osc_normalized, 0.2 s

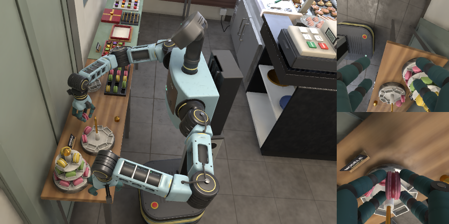R 510 -77 130, -2 0 -100, -71 -70 2, 17, tips 18 -16 131, 19 17 131, -19 17 131, -19 -17 131. L 411 374 241, 2 -20 -98, 99 11 0, 63, tips 19 40 131, 19 -40 131, -19 -40 131, -19 40 131. Base. Camera 378 896 1203, -19 -66 -73, -98 16 11

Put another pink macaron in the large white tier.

[0.061, 0.341, -0.047, -0.003, -0.008, 0.223, 0.96, 0.000, 0.000, 0.000, 0.000, 0.000, 0.000, 0.000, 0.000, 0.000, 0.000, 0.000, 0.000, 0.000, 0.000, 0.000, 0.000, 0.000, 0.000, -0.14, 0.000, 0.000, 0.000, 0.000, 0.000, 0.000, 0.000, 0.000, 0.000, 0.000, 0.000, 0.000, 0.000, 0.000, 0.000]
